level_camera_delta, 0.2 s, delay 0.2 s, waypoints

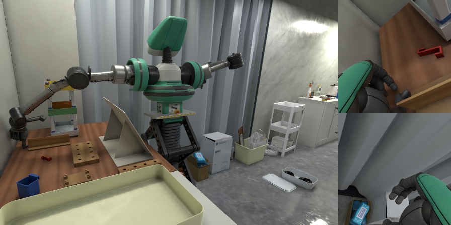R 300 183 1704, 0 100 1, -11 -1 99, 36, tips 15 21 124, 24 73 126, 6 73 126, -10 40 66, -21 39 60. L -782 457 939, -7 100 -2, 62 3 -78, 17, tips 15 -25 124, 15 -70 125, 7 -44 75, -10 -40 66, -22 -39 59. Base. Camera 479, 1 25 97, 100 -4 0

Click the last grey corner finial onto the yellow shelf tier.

R500499500500500500499t500500500i501500500r500500500l500500500 L500508499500500500500t500500500i500500500m500501500r500500500l500500499 B500500500
